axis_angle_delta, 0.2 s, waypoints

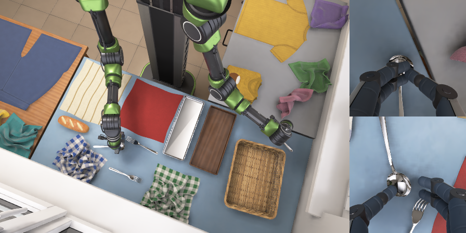R 550 -14 36, 0 0 -100, -96 -27 0, 33, tips 0 -26 146, 12 24 147, -12 24 147. L 173 761 37, -13 7 -99, -85 51 15, 0, tips 0 4 145, 12 -5 146, -12 -5 146. Base. Camera 583 305 1268, -22 -8 -97, -36 93 1

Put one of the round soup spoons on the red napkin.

right position: -0.1 -0.1 -1.0; rotation: 0.27 -0.61 0.74 0.3; gripper: 3.4; thumb: 0.0 -0.1 0.0; index: 0.0 0.1 0.0; middle: 0.0 0.1 0.0
left position: 0.0 0.0 0.0; thumb: 0.0 -0.2 -0.1; index: 0.0 0.2 -0.1; middle: 0.0 0.2 -0.1
base: 0.0 0.0 0.0
